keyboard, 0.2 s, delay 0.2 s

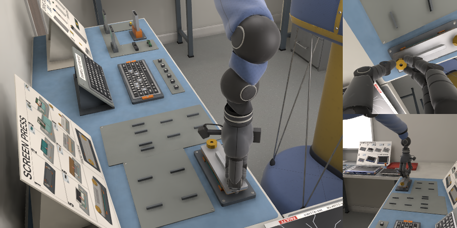R 111 647 641, 0 100 0, 18 0 98, 17, tips 0 -21 175, 15 18 177, -15 20 177. Camera 703, -4 57 82, 100 7 0

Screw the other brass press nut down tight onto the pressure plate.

> r1 w1 e22 x15 thumb 0 -1 0
